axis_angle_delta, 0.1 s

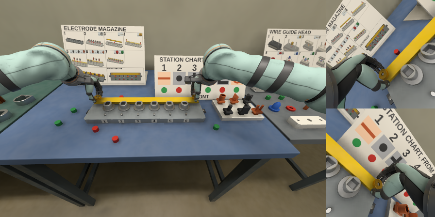R 699 -165 57, 0 -1 -100, 100 -5 0, 31, tips 13 18 104, 18 61 106, 3 61 104. L 703 244 55, -1 0 -100, -100 6 1, 30, tips 12 -18 104, 19 -62 105, 3 -61 105. Base. Head -3 18. Camera 295 -4 340, 76 -5 -65, -5 -100 2

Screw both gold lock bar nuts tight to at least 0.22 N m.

right position: 0.1 -0.1 -0.1; rotation: 0.03 0.01 1.00 23.5; gripper: 3.2; thumb: -0.1 -0.1 0.1; middle: 0.0 0.0 0.0
left position: 0.1 -0.1 0.0; rotation: 0.01 0.00 1.00 23.5; gripper: 3.3; thumb: 0.1 0.2 0.1; index: 0.0 -0.1 0.0; middle: 0.0 0.0 0.0
base: 0.0 0.0 0.0
